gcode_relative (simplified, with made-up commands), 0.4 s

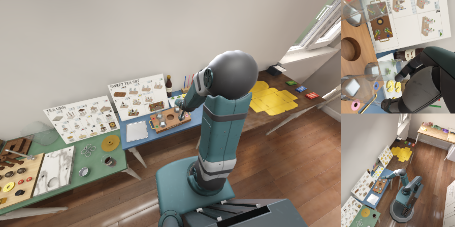R 514 -53 162, 21 -42 -88, 89 45 0, 24, tips 15 20 125, 15 74 126, 7 43 74. Base. Head -13 53. Camera 13 156 798, 59 -14 -80, -23 -97 0

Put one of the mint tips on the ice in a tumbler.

G91 G1 X0.2 Y0.1 Z2.4 A0.0 B0.0 C0.0 S24.2
